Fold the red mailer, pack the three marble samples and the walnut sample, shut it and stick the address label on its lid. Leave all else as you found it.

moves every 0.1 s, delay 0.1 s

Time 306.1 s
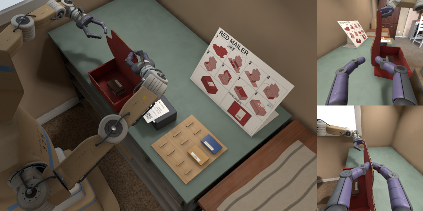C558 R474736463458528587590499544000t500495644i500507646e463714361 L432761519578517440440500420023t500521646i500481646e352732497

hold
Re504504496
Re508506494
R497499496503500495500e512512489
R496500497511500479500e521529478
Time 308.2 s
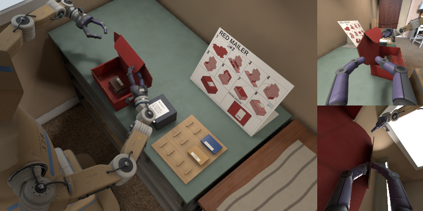C558 R474760463477482595440425471000t500495645i500507645e467756343 L432761519578517440440500420023t500521646i500481646e352732497

R491480492482500536500e516492478
R486476488480500540500e516490478
R482477485482500536500
R482483485487499526500
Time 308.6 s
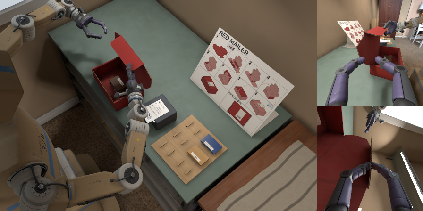C558 R469752459483496598487401493000t500495645i500507645e472754334 L432761519578517440439500420023t500521646i500481646e352732497

R485488487492499516500
R492493492497500508500
R497497497
hold
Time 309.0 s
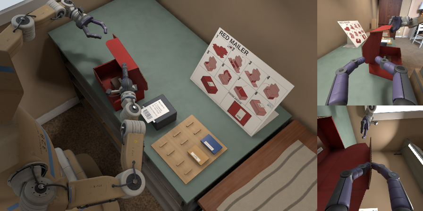C558 R464749455483502599508400504000t500495645i500507645e475753330 L432761519578517440439500420023t500521646i500481646e352732497

hold
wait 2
R500499500
R500499501
hold
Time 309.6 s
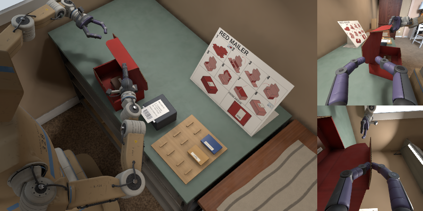C558 R464749456483502599508400503000t500495645i500507645e474753330 L432761519578517440440500420023t500521646i500481646e352732497

R499498500
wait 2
Rt500521487i500467479
Rt500508497i500488495
Rt500499500i500501500
Rt500497500i500503500
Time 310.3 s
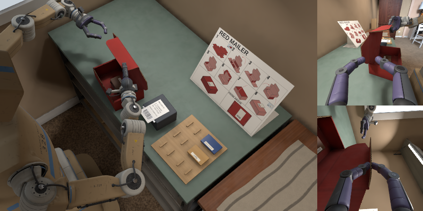C558 R464749456483502599508400503000t500494645i500507645e474753330 L432761519578517440440500420023t500521646i500481646e352732497

Rt500495499i500504499
R500499499t500487500i500511500
Ri500513501
Rt500492501i500510501
